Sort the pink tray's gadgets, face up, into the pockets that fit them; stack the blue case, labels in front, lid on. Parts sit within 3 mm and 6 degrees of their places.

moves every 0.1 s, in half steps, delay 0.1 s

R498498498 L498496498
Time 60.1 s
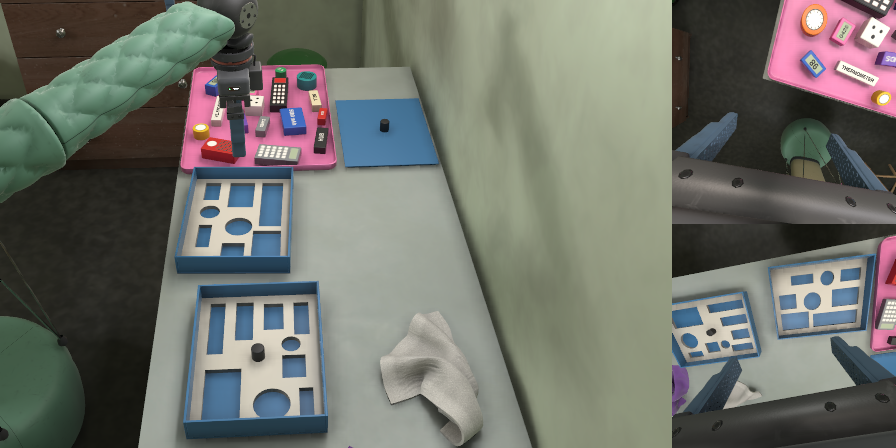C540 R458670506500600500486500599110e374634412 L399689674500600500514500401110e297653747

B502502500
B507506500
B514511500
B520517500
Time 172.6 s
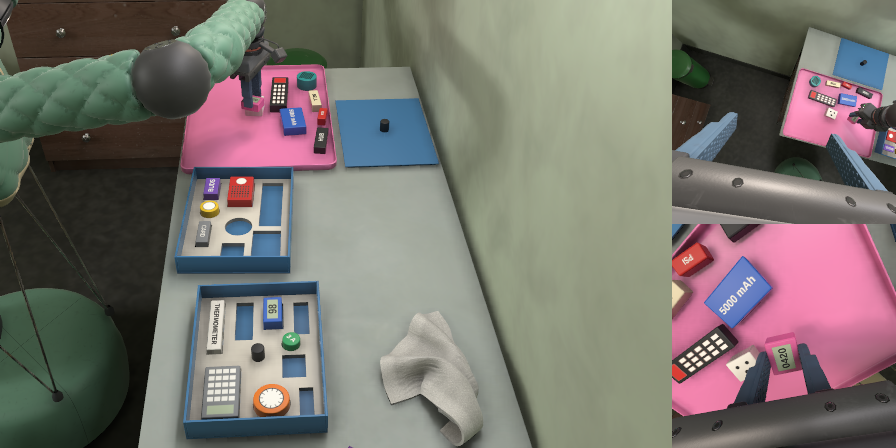C540 R451723617501600501464501407035e433640497 L413626701543590506514500401110e312639774

R521498373498522500500e468508399
R519498375500522500500e462504402
R519496377500522500500
R521498375498524500500
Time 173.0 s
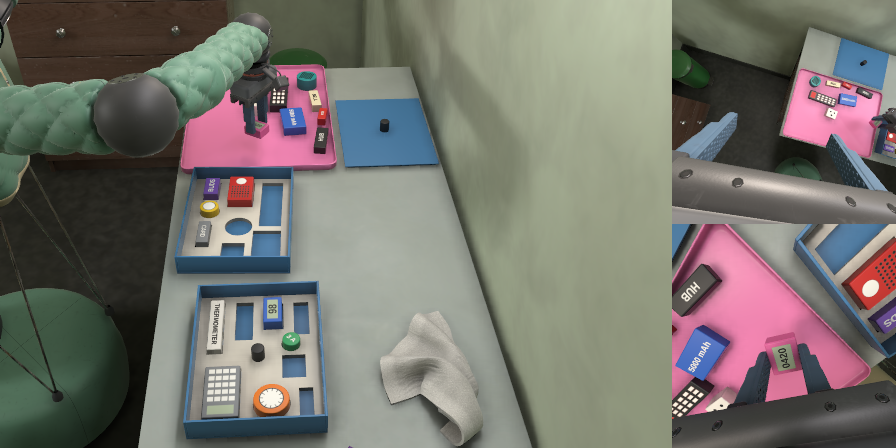C540 R456723590500600501449501414035e425641473 L414626701543590506514500401110e312639774

R521498377498524500500
R521498377500522500500e448516414
R521498377500522500500e447516420
R521496377498522500500e447522424
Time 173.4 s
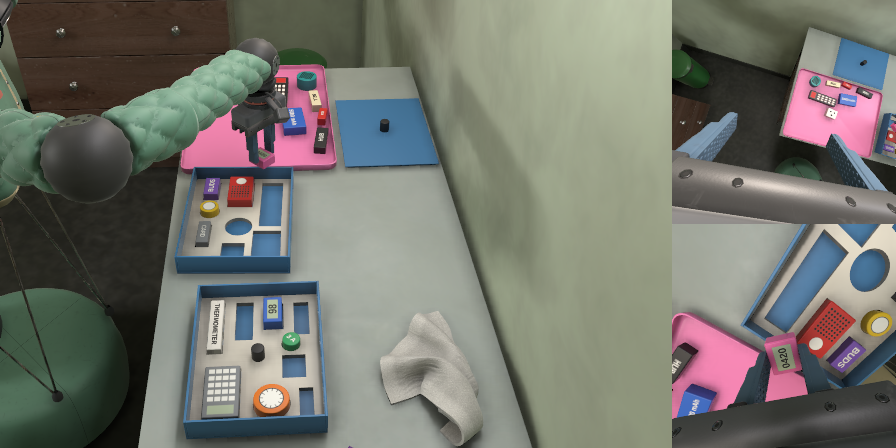C540 R461723563500600501434501424035e413644450 L414626701543590506514500401110e312639774

R521496375498522500500e445524426
R519498377500522500500e443522432
R521498377500522500500
R523498373500524500500
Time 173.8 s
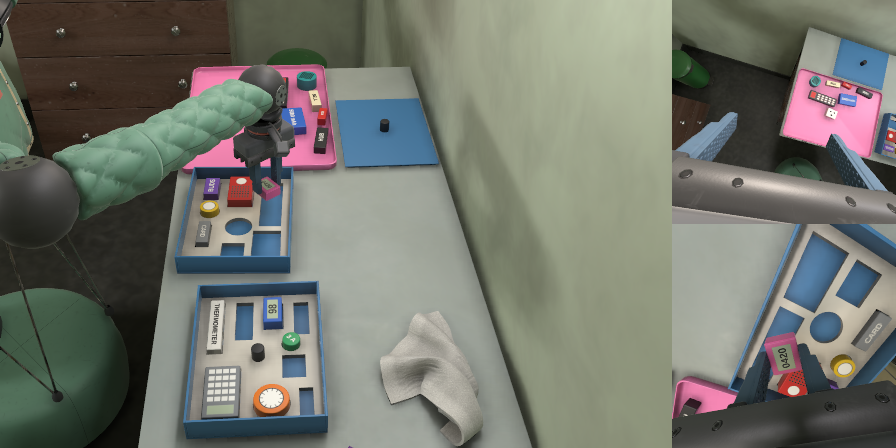C540 R465723536500600501423500437035e399648433 L413626701543590506514500401110e312639774

R521498375498524500500
R519498377498522500500e448522454
R521498379498522500500e450516460
R521498379500522500500e454524464
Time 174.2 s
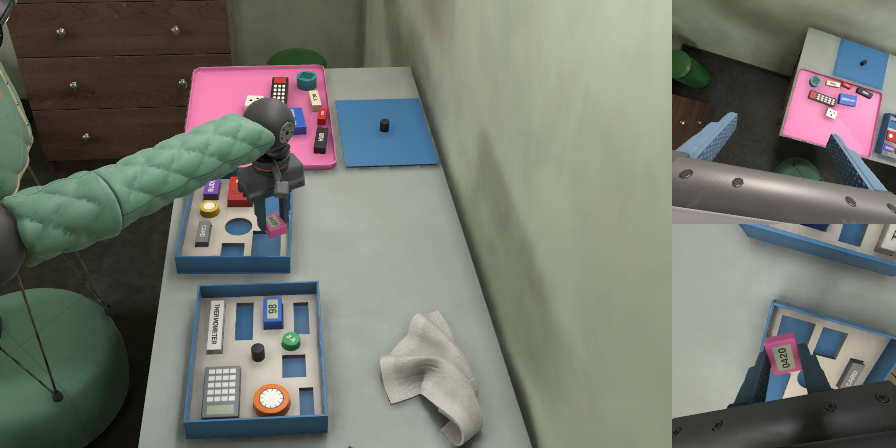C540 R470723508500600501413500451035e384655419 L414626701543590506514500401110e312639774

R521496379500522500500e457524468
R519498377498522500500e459520472
R519498381498522498500
R521498379498522498500
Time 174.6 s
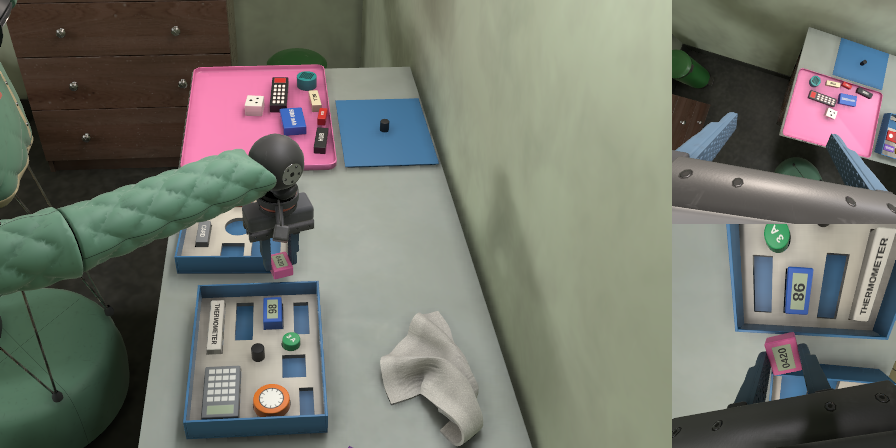C540 R475724482500600501406500467035e372660410 L414626701543590506514500401110e312639774

R521498379498522500500
R517498389500522500500e484510491
R516498397500520500500e486506493
R514498411498516500500e492502496
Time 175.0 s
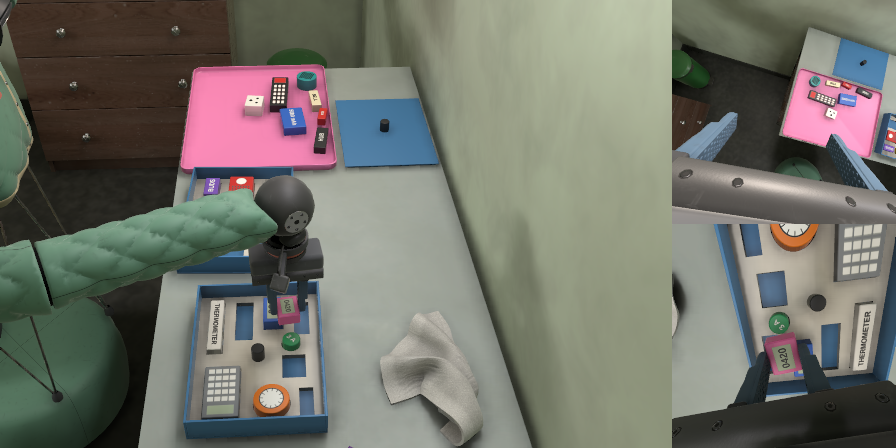C540 R480724455500600501401500483035e364665405 L414626701543590506514500401110e312639774

R511500431498512498500
R508504454498510498500
R503506472498506500500
R501502488
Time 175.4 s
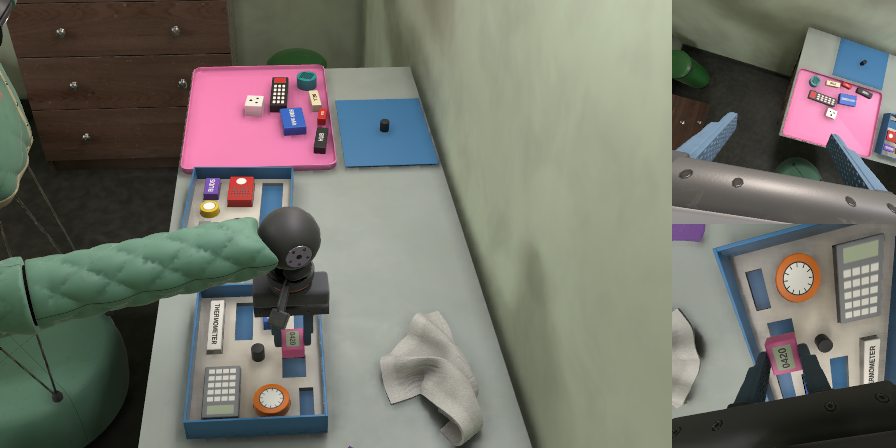C540 R482726441500600500400500492035e361667404 L414626701543590506514500401110e312639774

hold
hold
R496494502
hold
hold
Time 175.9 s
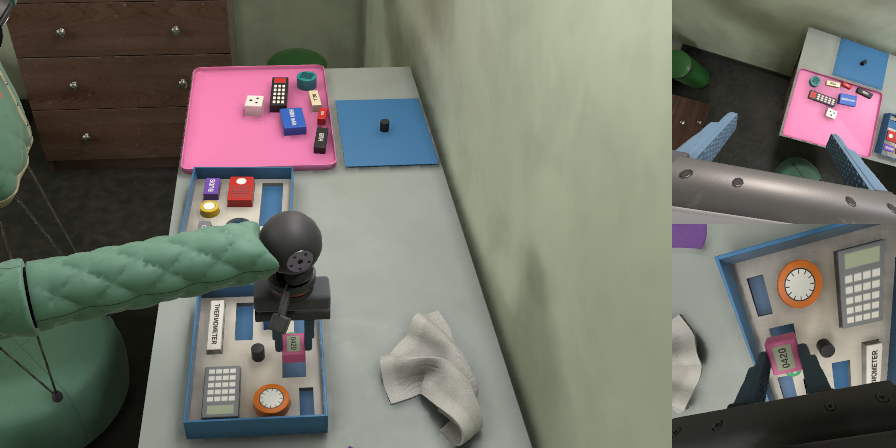C540 R483726440500600500400500493035e361667404 L414626701543590506514500401110e312639774

R498496504
R498494506
hold
hold
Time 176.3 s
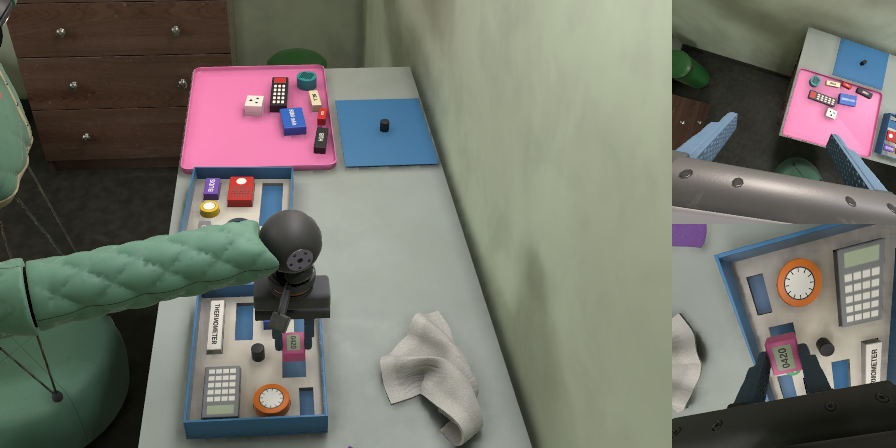C540 R483726441500600500400500492035e361667404 L414626701543590506514500401110e312639774

hold
R496508500500502500500
R496520500
R496526500
R498526502
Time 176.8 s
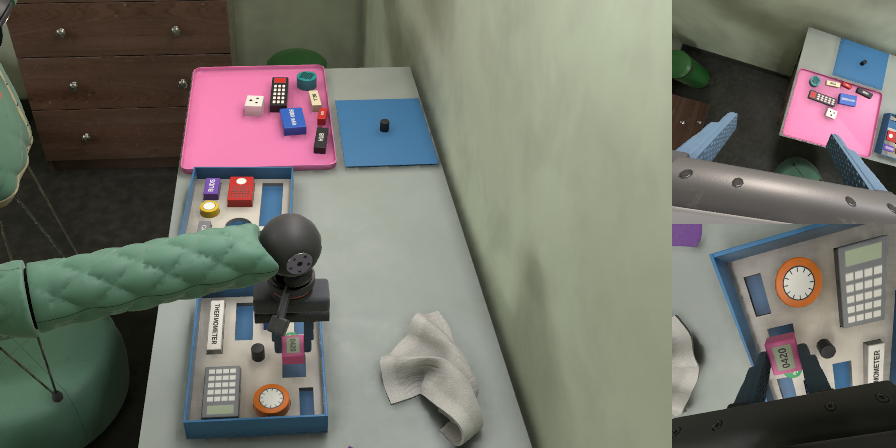C540 R482728441500600500400500493035e361668404 L414626701543590506514500401110e312639774

R498522502
R498516502
R498512502
R498510502
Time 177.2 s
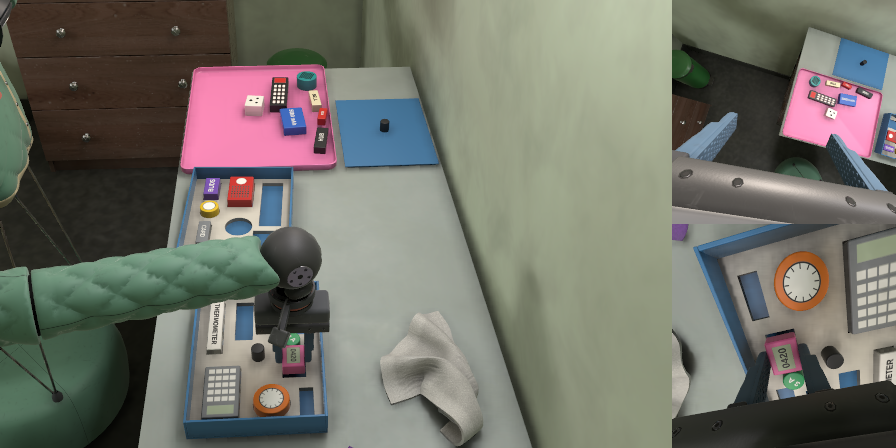C540 R482734441500600500400500493035e361669404 L414626701543590506514500401110e312639774

R498510502
R496510502
hold
hold
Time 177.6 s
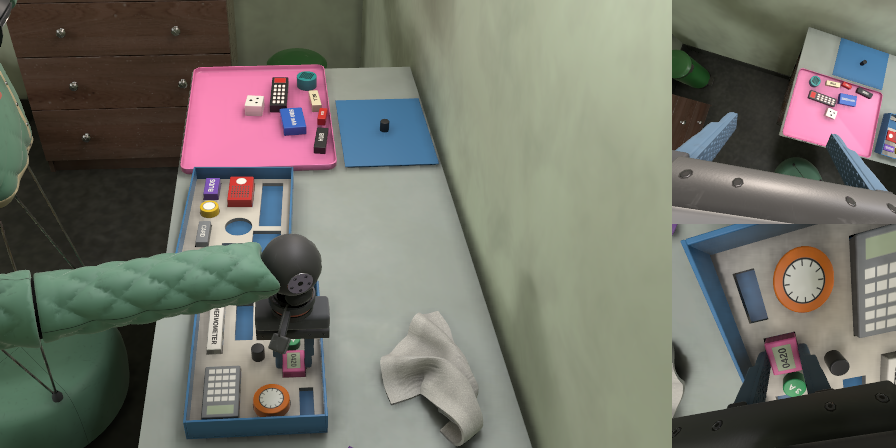C540 R482737441500600500400500493035e362670404 L414626701543590506514500401110e312639774

R498500500502500500510
R498500500502500500506
hold
hold
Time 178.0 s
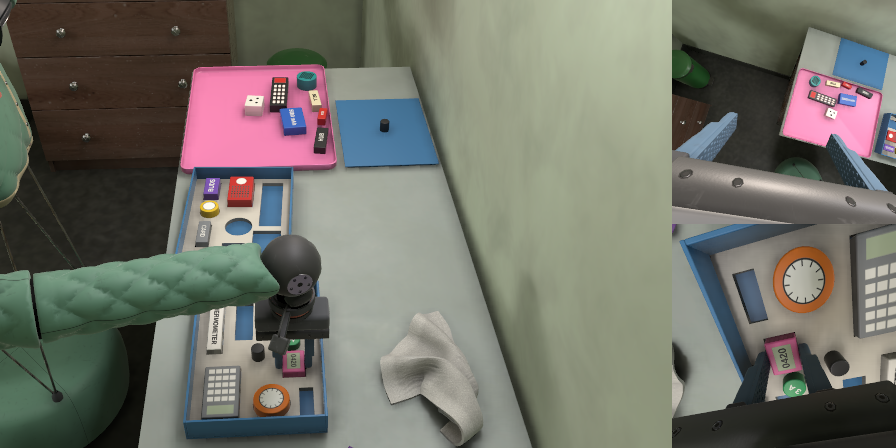C540 R482737441500600501400500493045e362670404 L414626701543590506514500401110e312639774

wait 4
R498496502
hold
hold
R496484502
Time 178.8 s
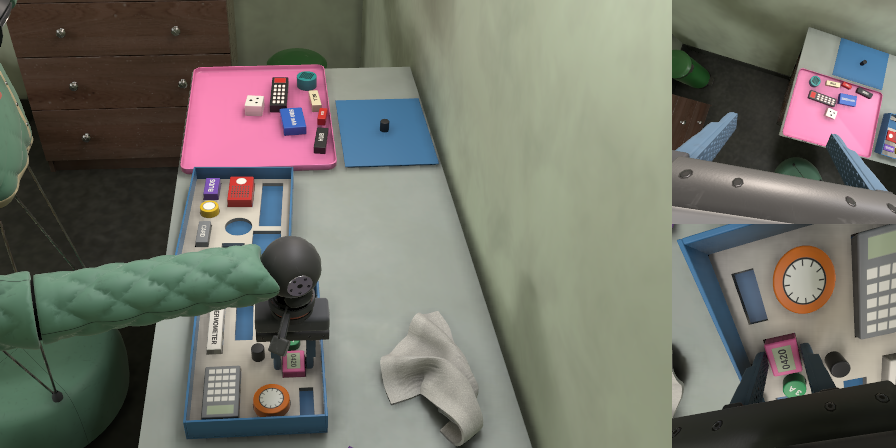C540 R482738441500600501400500493041e361670404 L414626701543590506514500401110e312639774

R496472502
R498460502
R498452506e512480507
R497456528
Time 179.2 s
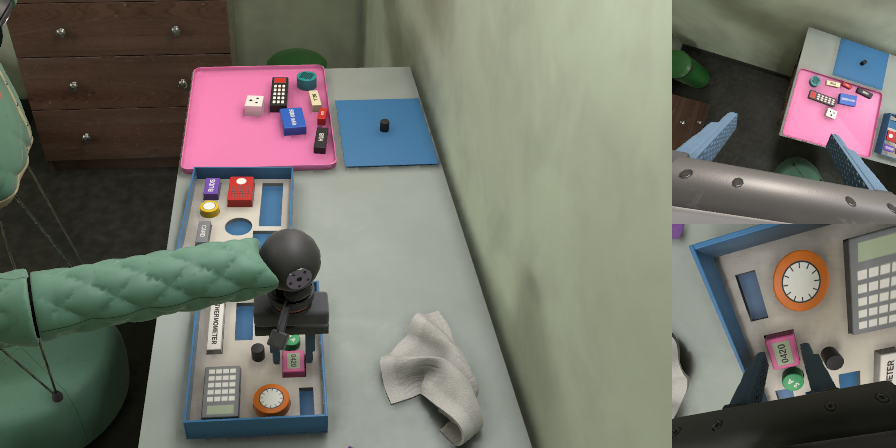C540 R482733441500600501400500493041e361669404 L414626701543590506514500401110e312639774

R496464556498500500527
R494478584498498500500
R493486608
R493492624500498500500e549474528
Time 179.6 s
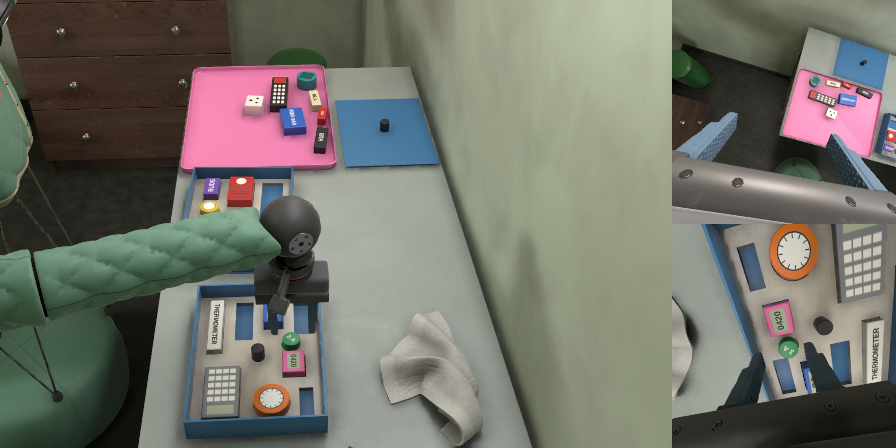C540 R482726452500600500400500493060e364666405 L414626701543590506514500401110e312639774

R491494630e555468534
R491494630502498500500e560472538
R491496628e566476543
R491496626500498500500e568476547
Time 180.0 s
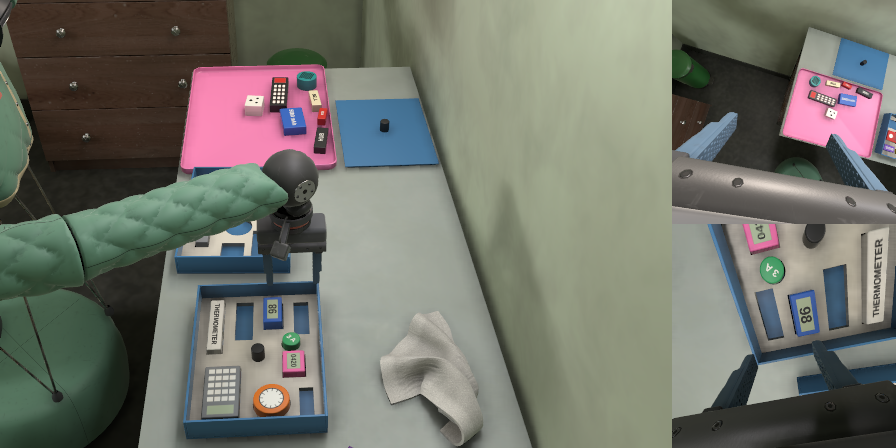C540 R481725480500600500400500491068e374660411 L414626701543590506514500401110e312639774

R490496631e572470555
R491498626502498500500e573472559
R492496630e575474565
R491496630500498500500e577472573
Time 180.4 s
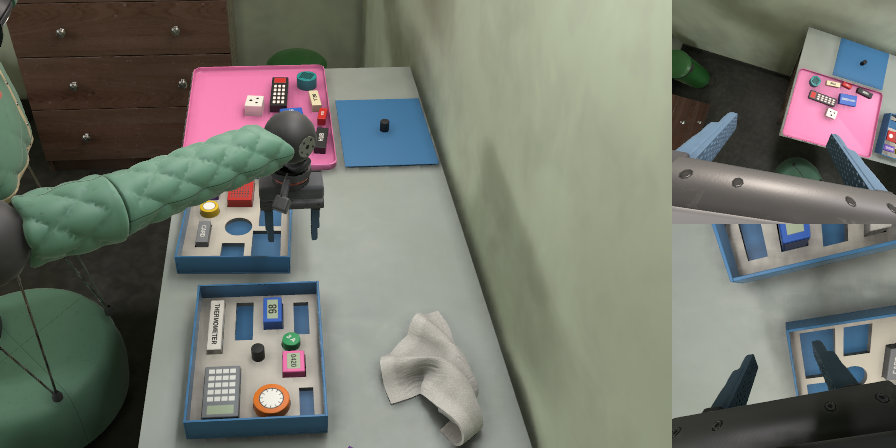C540 R479725508500600500400500490068e387654421 L414626701543590506514500401110e312639774

R491496630500496500500e577478577
R491496628e575480581
R491496628502498500500e574480587
R493496630e572482591
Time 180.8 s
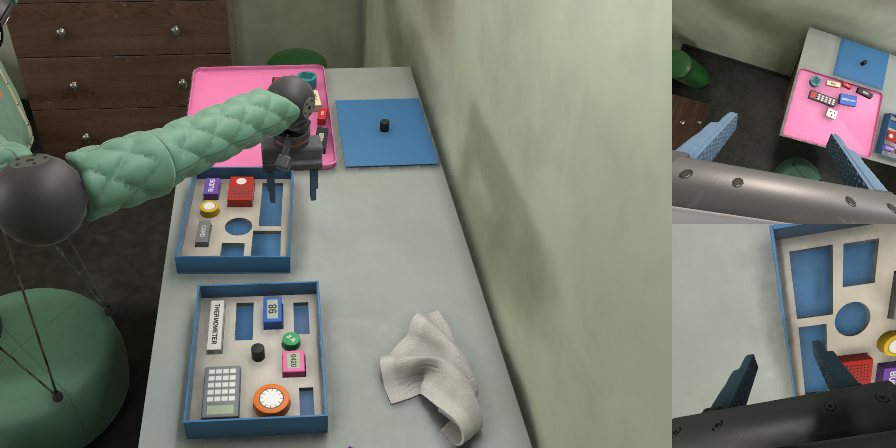C540 R478725536500600499401500488068e403648437 L414626701543590506514500401110e312639774

R493496626502498500500e568486593
R491496626e566488599
R491498624e562492603
R491498628500498500500e561494610
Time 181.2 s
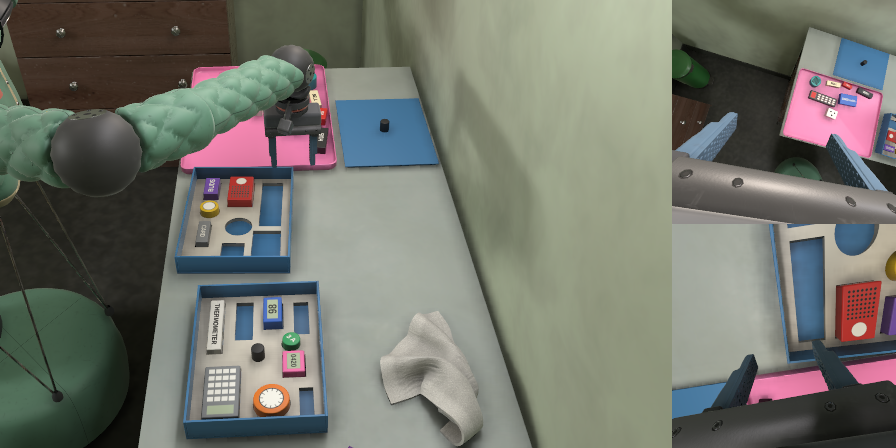C540 R476725565500600500401500487068e416643456 L414626702543590506514500401110e312639774

R491496626e555496612
R491496626502496498500e551500616
R493498622e545504614
R493500616e539506612
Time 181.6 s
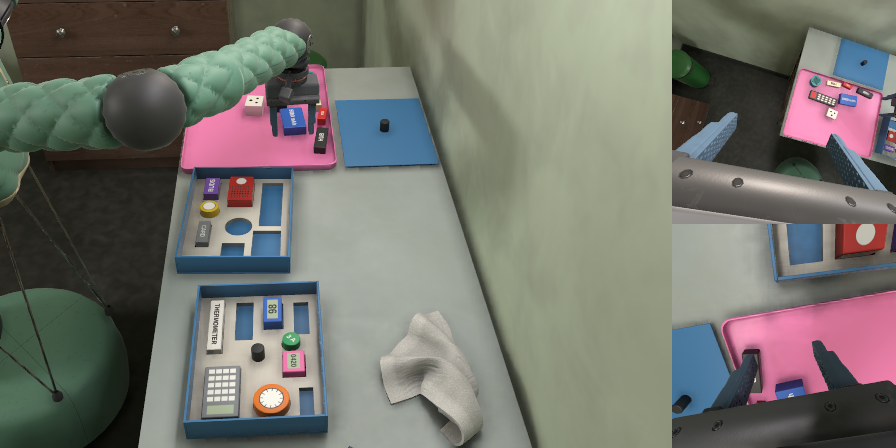C540 R475725594500600500401500485068e428641480 L414627702543590506514500401110e312639774

R491502610502498500500
R494506590
R495510572
R496516546
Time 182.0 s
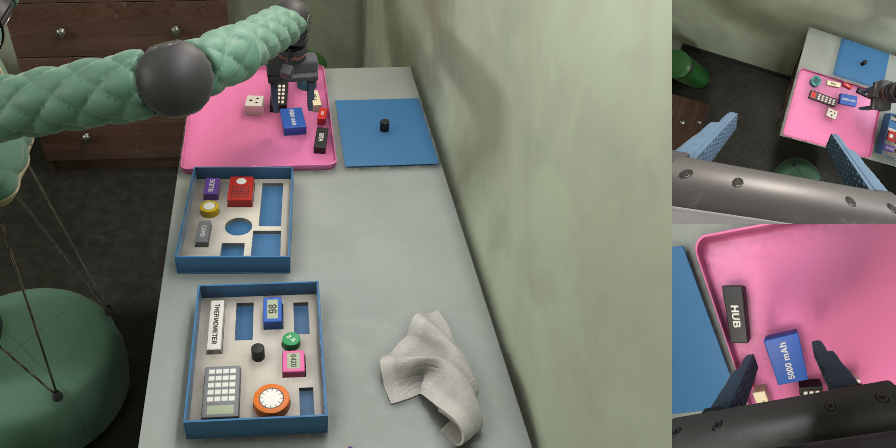C540 R474726619500600500401500484068e434641501 L414626702543590506514500401110e312639774

R497518524
R498510508
R498500502500498500500
hold
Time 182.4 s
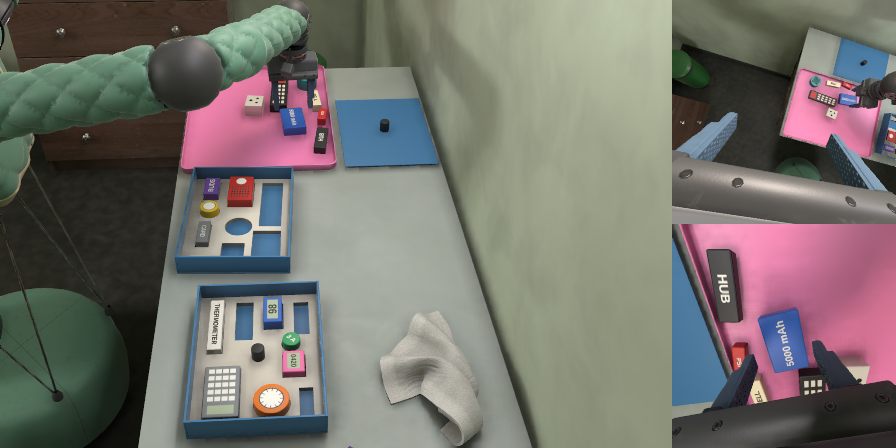C540 R474730626500600500401500484068e436643508 L414626702543590506514500401110e312639774

R498498498
hold
hold
R498498496
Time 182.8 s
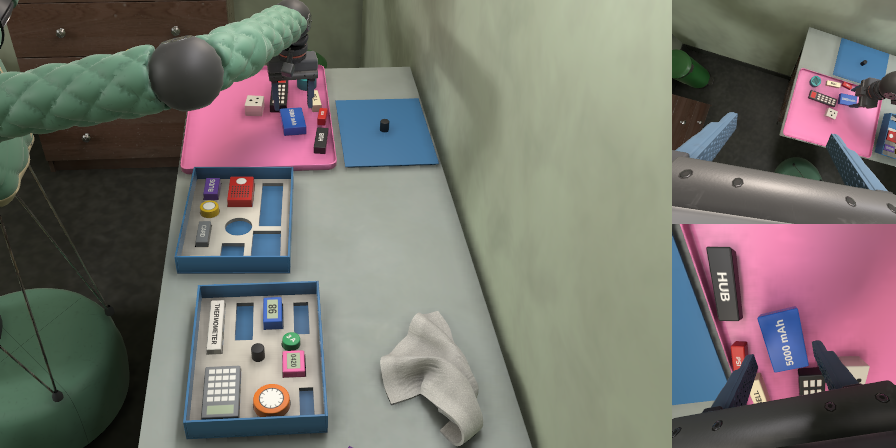C540 R473730626500600500401500483068e436644508 L413626702543590506514500401110e312639774

R498498492
hold
hold
hold
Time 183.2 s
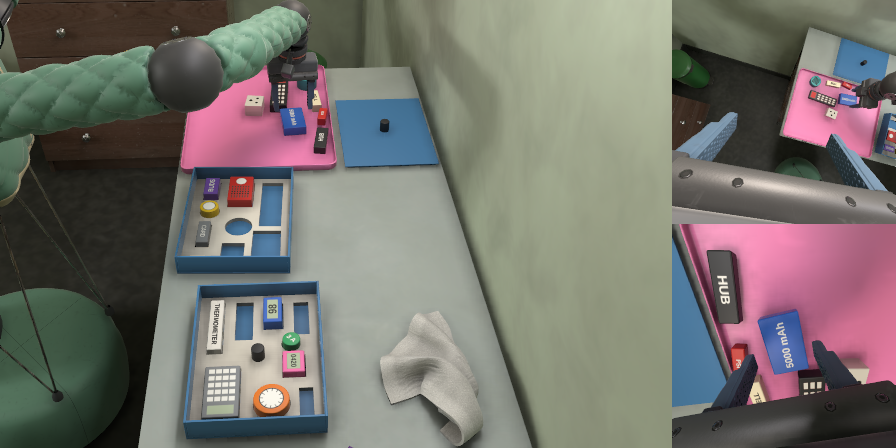C540 R473730625500600500401500483068e436644508 L414626702543590506514500401110e312639774

R498510498
R498522500
R498530500
R498528498
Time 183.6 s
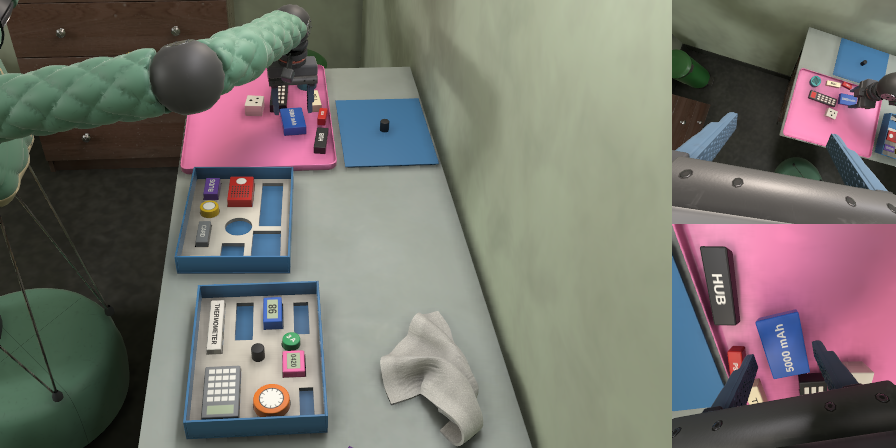C540 R473734626500600500401500483068e437645508 L413626702543590506514500401110e312639774

R498522496
R498512498
R498504498
R498500498
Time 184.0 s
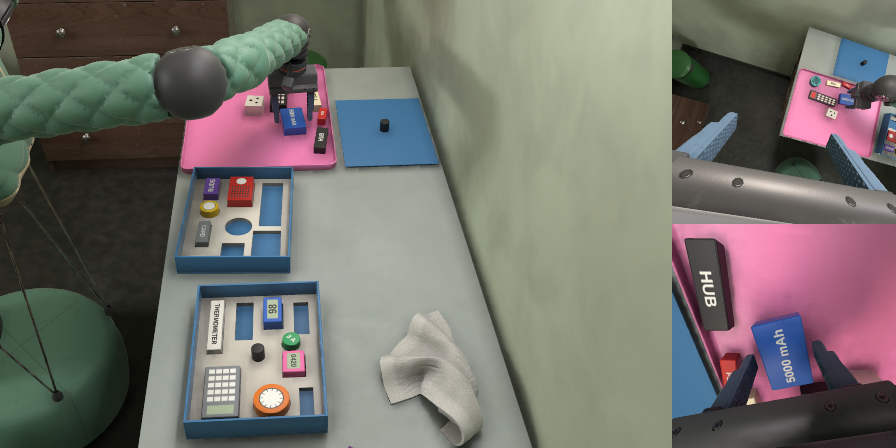C540 R473738626500600500401500483068e437648509 L414626702543590506514500401110e312639774

R498498498500500500460
R498498498500500500460
R498498498500500500460
R498498496500500500460
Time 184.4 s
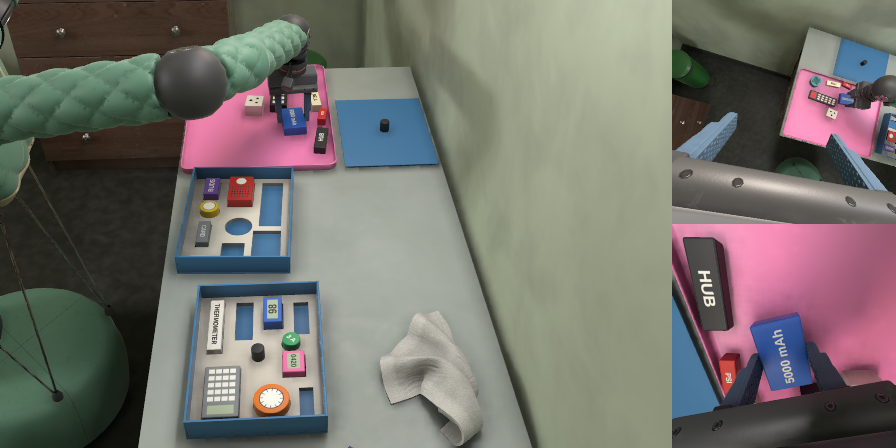C540 R473739626500600500401500483054e437648509 L414626702543590506514500401110e312639774

R498498496500500500490
R498498498500500500490
R498498498500500500490
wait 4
R498484498
R498470498
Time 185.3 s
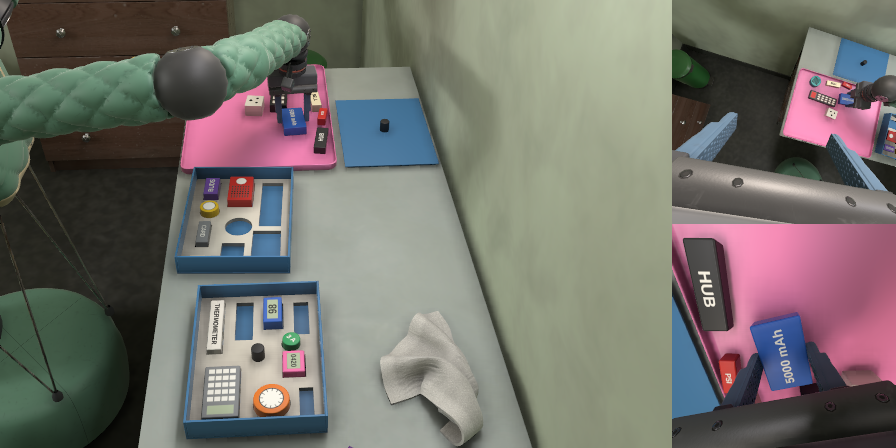C540 R473739625500600500401500483053e437648509 L414626702543590506514500401110e312639774

R498454498
R498444494
R497444474502502498500
R496452446e486478459
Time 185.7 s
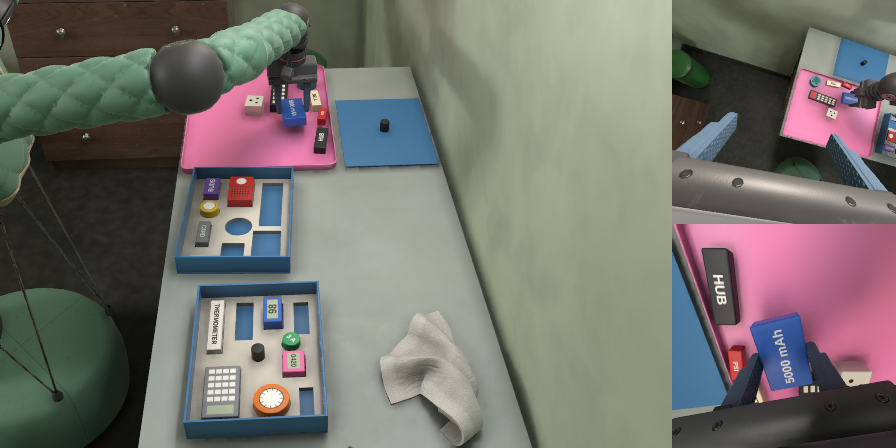C540 R473730625500600500401500483053e436644507 L414626702543590506514500401110e312639774

R494466414500504500500
R491480392500504502500
R491490378500504502500
R491494374500504500500
